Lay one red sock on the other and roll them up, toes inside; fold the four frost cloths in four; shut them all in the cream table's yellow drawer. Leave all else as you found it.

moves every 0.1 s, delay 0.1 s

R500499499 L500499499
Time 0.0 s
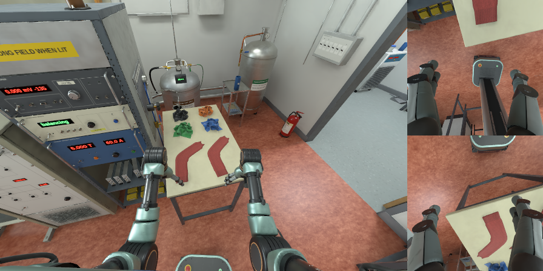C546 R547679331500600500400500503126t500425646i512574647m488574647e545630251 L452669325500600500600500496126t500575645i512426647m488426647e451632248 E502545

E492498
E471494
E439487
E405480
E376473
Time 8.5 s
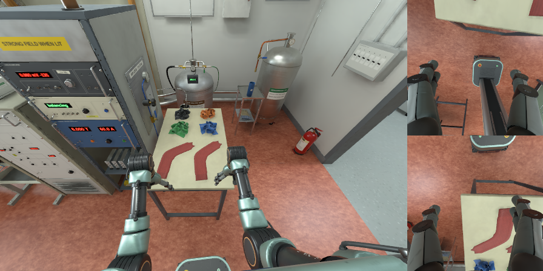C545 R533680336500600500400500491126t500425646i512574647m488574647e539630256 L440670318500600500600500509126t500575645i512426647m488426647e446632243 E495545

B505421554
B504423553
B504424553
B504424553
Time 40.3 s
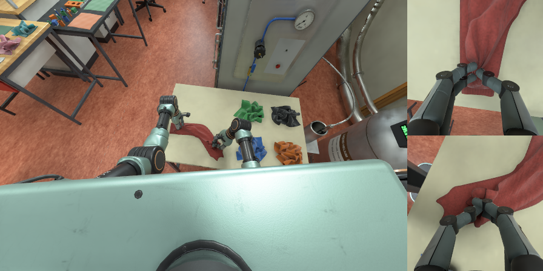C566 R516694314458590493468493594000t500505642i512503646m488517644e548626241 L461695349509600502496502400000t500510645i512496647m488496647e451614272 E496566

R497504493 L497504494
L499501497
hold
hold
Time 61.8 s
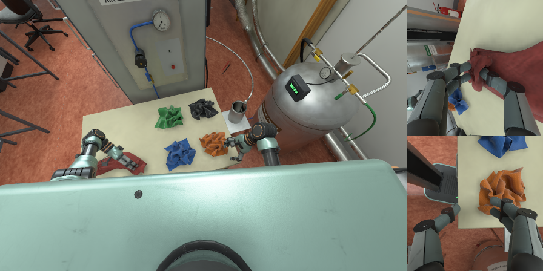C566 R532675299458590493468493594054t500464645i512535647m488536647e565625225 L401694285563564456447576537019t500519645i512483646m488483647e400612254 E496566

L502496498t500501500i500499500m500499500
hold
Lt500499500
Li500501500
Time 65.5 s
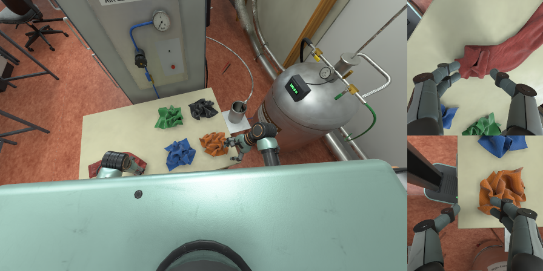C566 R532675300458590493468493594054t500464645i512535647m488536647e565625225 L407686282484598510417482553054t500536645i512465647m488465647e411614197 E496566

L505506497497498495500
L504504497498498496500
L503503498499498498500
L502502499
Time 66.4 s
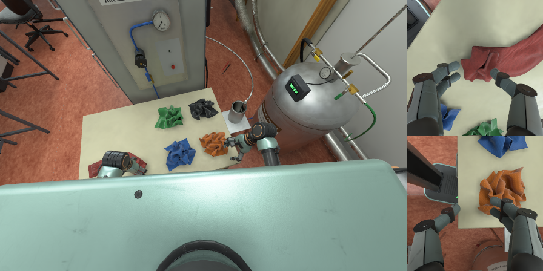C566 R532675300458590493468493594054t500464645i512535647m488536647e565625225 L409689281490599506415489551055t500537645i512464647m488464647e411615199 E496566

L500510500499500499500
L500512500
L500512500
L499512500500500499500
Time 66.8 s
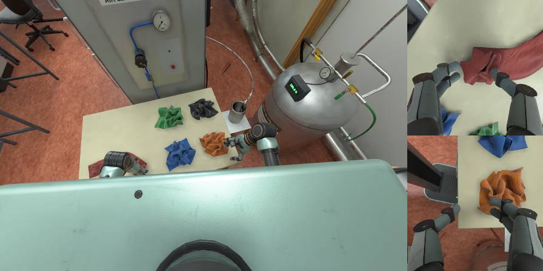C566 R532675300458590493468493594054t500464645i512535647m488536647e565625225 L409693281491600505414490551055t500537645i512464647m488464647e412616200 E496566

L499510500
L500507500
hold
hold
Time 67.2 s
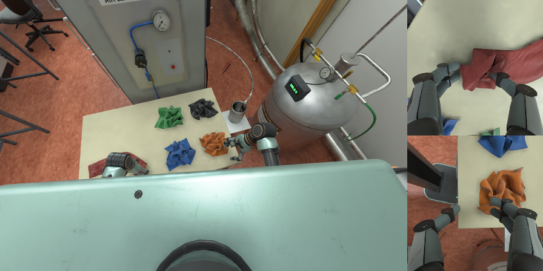C566 R532675300458590493468493594054t500464645i512535647m488536647e565625225 L408697281492600505414491551055t500537645i512464647m488464647e413617202 E496566

hold
L500500499
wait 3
L499499500t500497500i500503500m500503500
L498499500501500501500t500489500i500510500m500510500
L498499501501500502500t500494499i500505499m500505499
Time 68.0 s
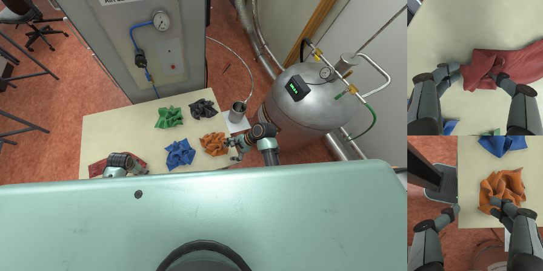C566 R532675300458590493468493594054t500464645i512535647m488536647e565625225 L408698281492600505414491551055t500536645i512465647m488465647e413617202 E496566

L498500501501500502500t500498500i500502500m500502500
L498499501501500502500t500499500i500501500m500501500
L497499501501500502500t500489498i500508499m500509499
L498499501501500502500t500498500i500503500m500503500
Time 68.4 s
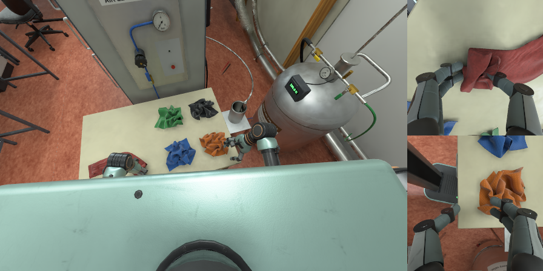C566 R532675300458590493468493594054t500464645i512535647m488536647e565625225 L407698281490599506415488551043t500531645i512470646m488470647e414617201 E496566

L498500501t500496499i500504499m500504499
L499499501501500501500t500488497i500510498m500510498
L499499500t500498500i500502500m500502500
Lt500494499i500505499m500506499
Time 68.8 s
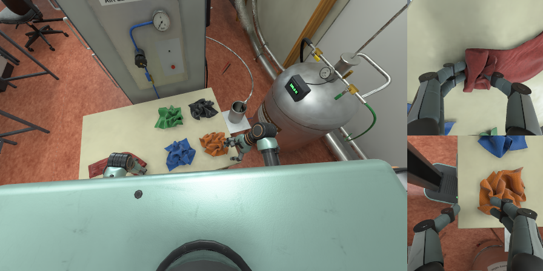C566 R532675300458590493468493594054t500464645i512535647m488536647e565625225 L406698282488599507415486551029t500523644i512477645m488477646e414617201 E496566

Lt500508503i500495502m500495502
Lm500496501
hold
Lt500502500m500498500
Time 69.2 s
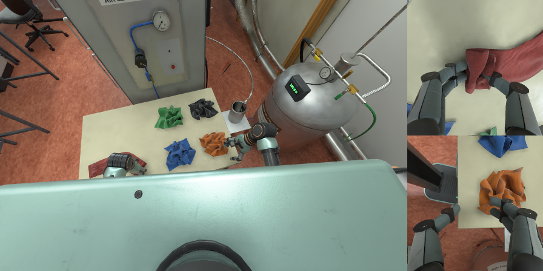C566 R532675300458590493468493594054t500464645i512535647m488536647e565625225 L406698282487599508415485550030t500524645i512477646m488477646e414617201 E496566

hold
Lt500498500i500501500m500501500
L500499500502500503500t500490500i500510500m500509500
L499499500504500507500t500488500i500513500m500512500
L499499500506500509500t500488500i500513500m500512500
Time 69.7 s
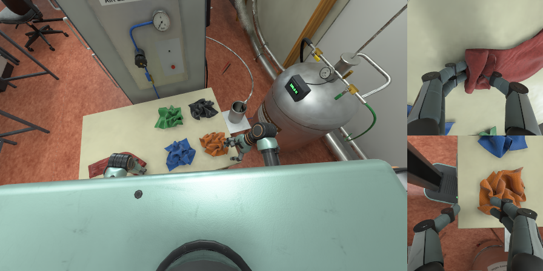C566 R532675299458590493468493594054t500464645i512535647m488536647e565625225 L406698282485598509415482550024t500521646i512479647m488479647e415617201 E496566

L500498500506500510500t500496499i500504499m500503499
L500499500506500511500t500488495i500510496m500509497
L500500499506500511500t500496498i500504498m500503499
L501500499507500511500t500489496i500510497m500509497
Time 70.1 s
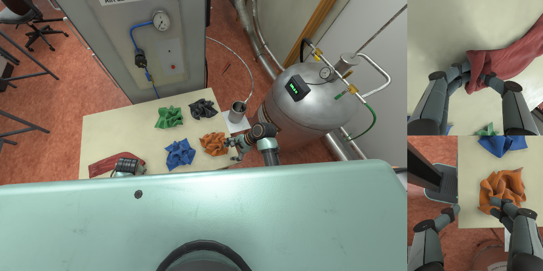C566 R532675300458590493468493594054t500464645i512535647m488536647e564625225 L405697283471594517419466548008t500512644i512488646m488487646e423618197 E496566

L501499499507500511500t500482492i500515494m500514494
L501500499506500511500t500479490i500517493m500517493
L500500500506500510500t500480490i500516493m500515494
L501500499505500508500t500495498i500504498m500503499
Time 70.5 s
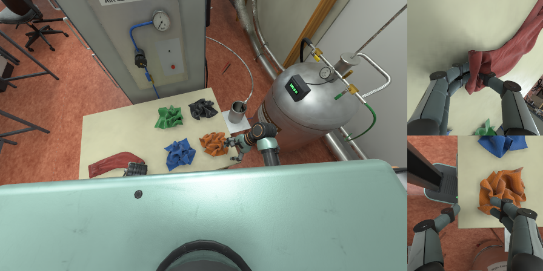C566 R532675300458590493468493594054t500464645i512535647m488536647e564625225 L405697283457587525425451544006t500512645i512489646m488489645e433618194 E496566

Lt500488494i500510496m500508497
Lt500483492i500513495m500511496
L499499500t500483492
Lt500484492
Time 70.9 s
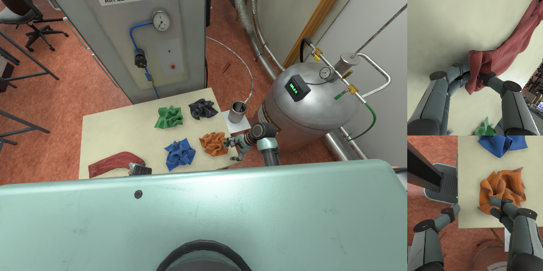C566 R532675300458590493468493594054t500464645i512535647m488536647e564625225 L405697283453584528428445543006t500512645i512489646m488489645e437618193 E496566

hold
Lt500485493i500512495m500510496
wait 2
L500499500
R500498500e501505501 Li500511495e500504498
Re501511501 Le499509496
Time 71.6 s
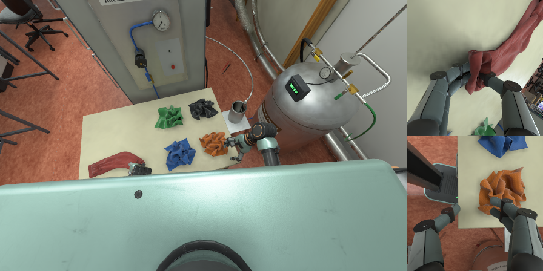C566 R532675300458590493468493594054t500464645i512535647m488536647e564625225 L405697283453584528428445543006t500512645i512489646m488489645e437618193 E496566

Re502516501 L500499499e499513494
R500499499e502517502 Le499513494
Re502515502 Le499513495
R500500499e501512502 L500500499e499510496
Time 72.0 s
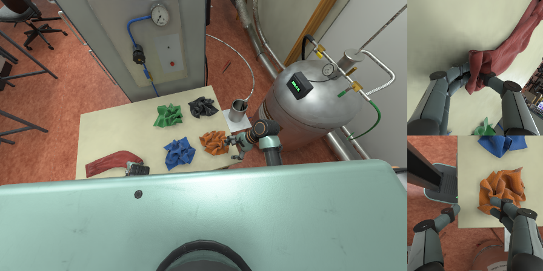C566 R532669300458590493468493594054t500464645i512535647m488536647e565625225 L405691283453584528428445543006t500512645i512489646m488489645e437616191 E496566

Re501508501 Le500506498
hold
hold
hold
L500498500498500496500
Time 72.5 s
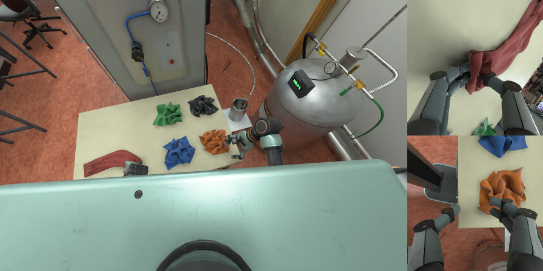C566 R532666299458590493468493594054t500464645i512535647m488536647e565625226 L405688283453584528428445543006t500512645i512489646m488489645e436616190 E496566

L499495501495499492500
L497492502493499487500
L497492502492499485500
L497492502491499483500
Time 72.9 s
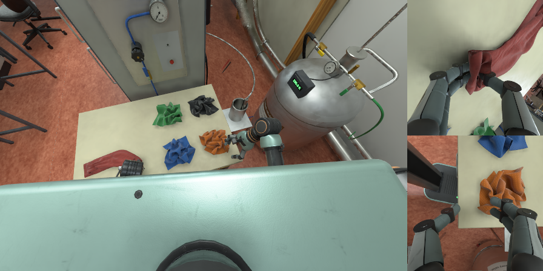C566 R532666300458590493468493594054t500464645i512535647m488536647e565625226 L405687283461589523423455545006t500512645i512489646m488489646e428617192 E496566

L497493502490498483500i500512495
L497494502490498483500
L497495502491497483500
L496495502491497482500
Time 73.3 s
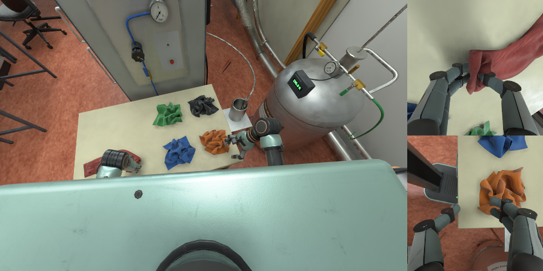C566 R532666300458590493468493594054t500464645i512535647m488536647e566625226 L404685284483598510414481547005t500511645i512489646m488489646e409614200 E496566

L495495502491497482500
L494496502491497482500
L494496502491497482500
L494497502492497482500t500487494
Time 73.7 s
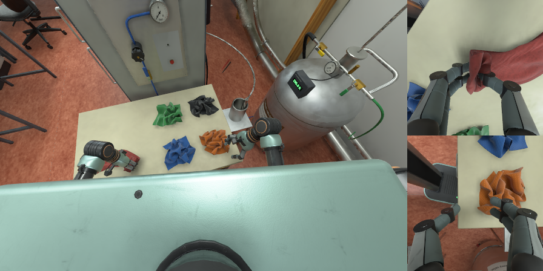C566 R533666299458590493468493594054t500464645i512535647m488536647e566625226 L402683284507600497411508544005t500511644i512489646m488489646e393608208 E496566

L495498502492497483500
L494500502492496483500i500512495
L493501502492496482500
L493502502493496482500
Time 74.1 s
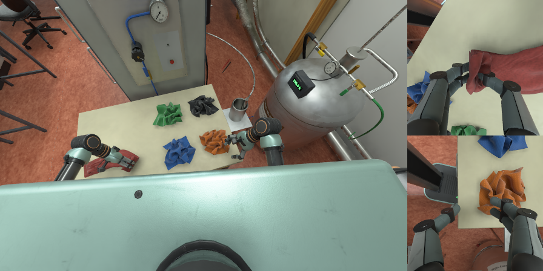C566 R533666299458590493468493594054t500464645i512535647m488536647e566625226 L400682285532594486414535537005t500510644i512489646m488488646e387606217 E496566

L493502502493496482500
L492503502493496482500
L492504502493496483500i500512495
L492506501494496483500
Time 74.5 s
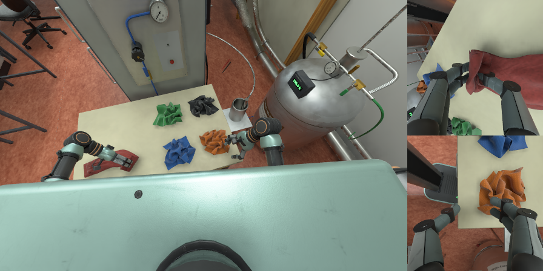C566 R533666299458590493468493594054t500464645i512535647m488536647e566625226 L397683286555581480424559528005t500510644i512488646m488488646e387608227 E496566

L493507500494497484500
L494507500495498486500
L496505500496498490500
L499502499498499495500
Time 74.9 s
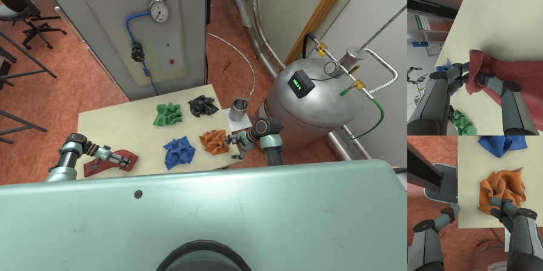C566 R533666299458590493468493594054t500464645i512535647m488536647e566625226 L395685287573564477439577520005t500510644i512488646m488488646e390609243 E496566

L500500498
hold
hold
Li500512495
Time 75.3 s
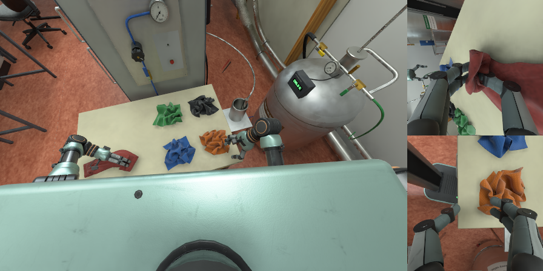C566 R533666299458590493468493594054t500464645i512535647m488536647e566625225 L394686287577560477443580518005t500510644i512488646m488488646e391609247 E496566

hold
L500500502500497500500
L500500504500494500500
L499500505500493500500
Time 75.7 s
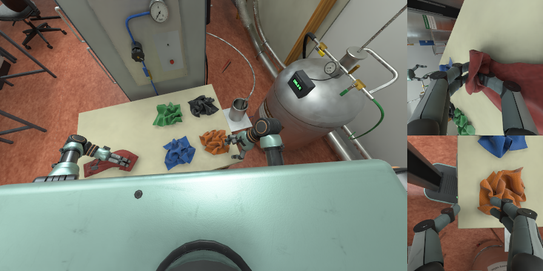C566 R533666299458590493468493594054t500464645i512535647m488536647e566625225 L394686287577560478442580517005t500510644i512488647m488488646e391609247 E496566

L499500504500493500500
L500500503500495500500
hold
hold
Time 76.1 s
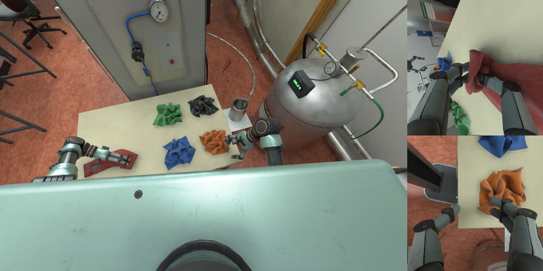C566 R533666299458590493468493594054t500464645i512535647m488536647e566625226 L393687289579560484441580512005t500510644i512488647m488488646e390608247 E496566

hold
Lm500511496
hold
L502498498
Lt500489495m500511495
Lt500500501i500503499m500503499
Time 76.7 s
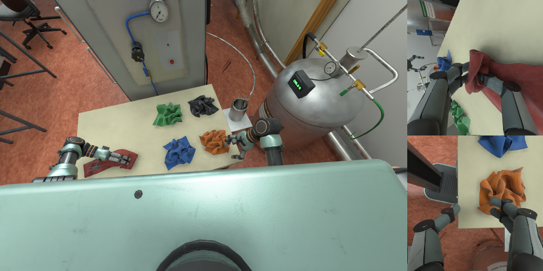C566 R533666299458590493468493594054t500464645i512535647m488536647e566625225 L394687289579560485441580511005t500510644i512488647m488488647e391608247 E496566

Lt500495498i500507497m500508497
Lt500489495i500511495m500512495
hold
Li500511496m500511496
Lt500490496
Li500510496m500510496
L502498499t500497498i500504498m500505498
L503497499t500507500i500495499m500495499
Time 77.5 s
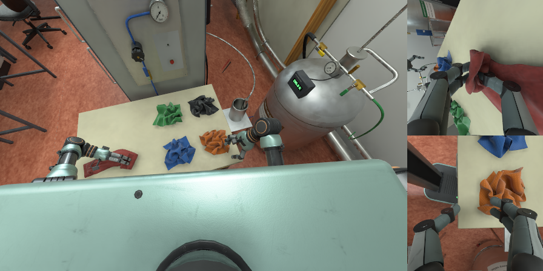C566 R533666299458590493468493594054t500464645i512535647m488536647e566625225 L394687289579560485441580511005t500510644i512488647m488488647e390608246 E496566

L503497499t500513501i500489500m500489500
L502496499t500513501i500489500m500489500
L502496499t500509501
L502497498t500506501m500497500
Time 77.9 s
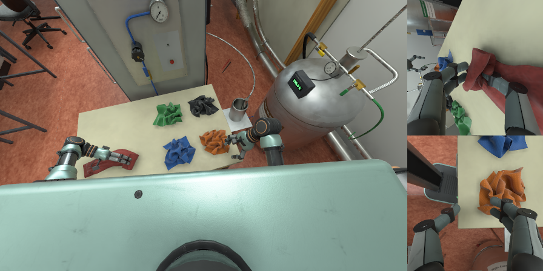C566 R533666299458590493468493594054t500464645i512535647m488536647e566625226 L395685289579560485441580511026t500522645i512479646m488479647e390609245 E496566

L503497498i500499500
L502497499
Lt500503501
L501498499
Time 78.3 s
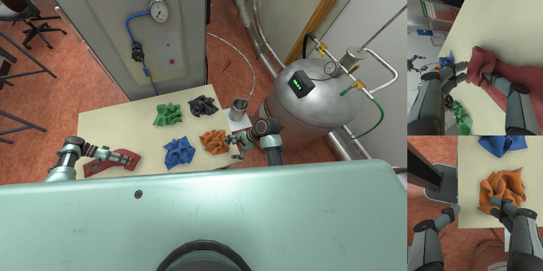C566 R533666299458590493468493594054t500464645i512535647m488536647e566625226 L395685289579560485441580511031t500525645i512477646m488477647e390609243 E496566

hold
L501499499
Lt500501500
hold
Lt500500501
Lt500500501
hold
L495500501501500503500t500500499
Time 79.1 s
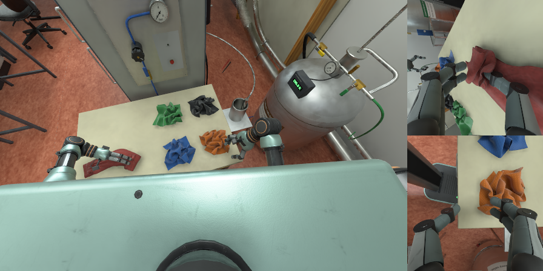C566 R533666299458590493468493594054t500464645i512535647m488536647e566625226 L395684289579560485441580511031t500525646i512477646m488477647e390609243 E496566

L488501502502500507500
L484500503502500511500
L486498502503500515500t500501500
L490493501503500517500
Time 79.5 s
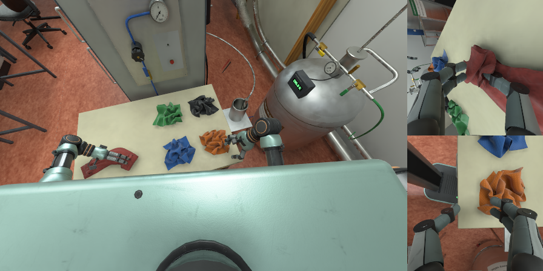C566 R533666299458590493468493594054t500464645i512535647m488536647e566625225 L390685290572568486433573513030t500524645i512477646m488477647e388608241 E496566

L494488500504500519500t500501501
L498485500504500519500
L501484499504500519500
L503485500504499519500
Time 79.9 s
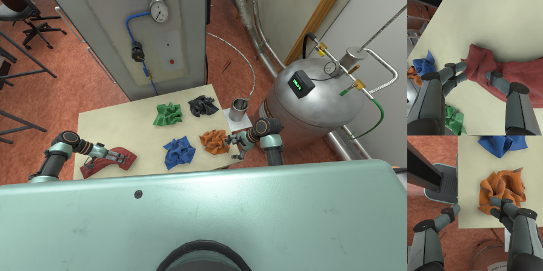C566 R533666299458590493468493594054t500464645i512535647m488536647e566625226 L387681291551586490416552516031t500525646i512477646m488477647e383604228 E496566

L504488499504498518500
L506489499503497518500
L507489498503497518500
L509490498503498518500
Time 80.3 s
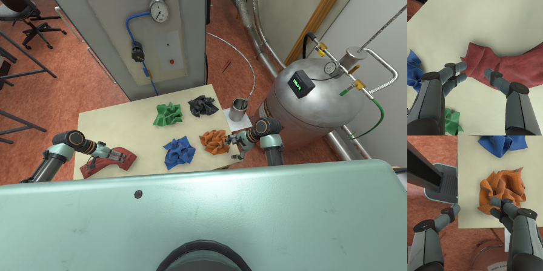C566 R533666299458590493468493594054t500464645i512535647m488536647e566625226 L388677291526596495405527515031t500525646i512477646m488477647e378598218 E496566

L510491497503498519500
L512492497503497518500
L513492497503497518500
L512493497502498516500
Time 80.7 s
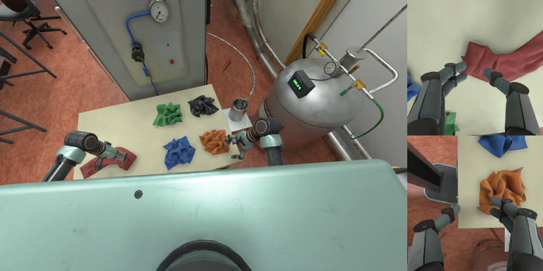C566 R533666299458590493468493594054t500464645i512535647m488536647e566625226 L392674290501600499401501513031t500525646i512477646m488477647e381599213 E496566

L509495497502498512500
L505497498501499507500
hold
L500499500
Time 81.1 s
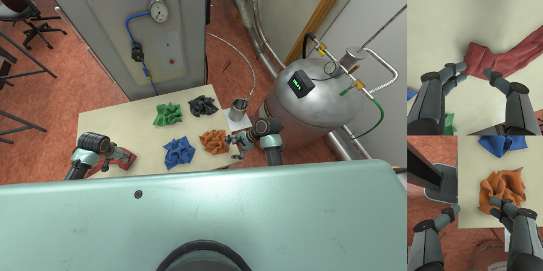C566 R532666299458590493468493594054t500464645i512535647m488536647e565625226 L394672289486599501402486510031t500525646i512477646m488477647e390607210 E496566

hold
hold
hold
L504502498500504500500t500495499i500504500m500505500
L507506496500508500500
